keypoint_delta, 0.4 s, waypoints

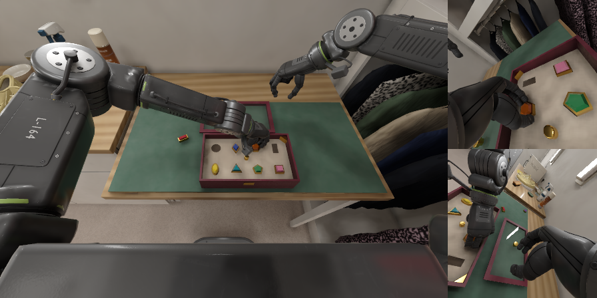R 179 340 414, 0 100 0, -94 0 34, 29, tips 13 18 104, 20 60 105, 5 61 105, -9 34 56, -18 33 50. L 110 477 316, 2 100 1, -89 2 -46, 24, tips 13 -20 105, 20 -57 105, 5 -56 106, -9 -36 47, -18 -35 42. Base. Head 0 57. Camera 541, 0 84 54, 100 0 0

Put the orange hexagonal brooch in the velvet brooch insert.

R500500500504500499496500502t500500500i500501501m500500500r500500500l501500499 L500500500495500498506499504t500503500i500496500m500497500r500501500l500500500 B500500500
